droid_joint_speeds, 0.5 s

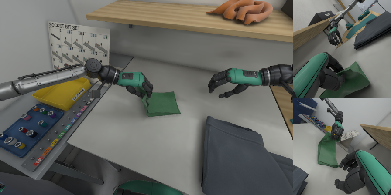R joints 52 66 -47 93 129 -62 -73, 502 -219 929, 10 39 -92, 18 90 40, 34, tips 14 22 124, 21 71 126, 4 71 125, -12 72 122, -27 74 109. L joints 74 61 -80 107 127 -38 -64, 465 71 909, 10 -40 -91, -12 91 -41, 2, tips 13 -43 121, 16 -61 126, 3 -60 126, -12 -53 122, -28 -54 110. Torso joints 239. Base. Head 8 42. Camera 138 12 1287, 64 10 -76, 14 -99 -2

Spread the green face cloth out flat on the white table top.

[0.00, 0.00, 0.00, 0.00, 0.00, 0.00, 0.00, 0.65, 0.000, 0.000, 0.000, 0.000, 0.000, 0.000, 0.000, 0.000, 0.000, 0.000, 0.000, 0.000, 0.000, 0.000, 0.000, -0.31, 0.19, 0.16, -0.06, 0.43, -0.04, -0.53, 1.00, 0.000, 0.000, 0.000, 0.000, 0.000, 0.000, 0.000, 0.000, 0.000, 0.000, 0.000, 0.000, 0.000, 0.000, 0.000, 0.000, 0.000, 0.000, 0.000, 0.00, 0.00]
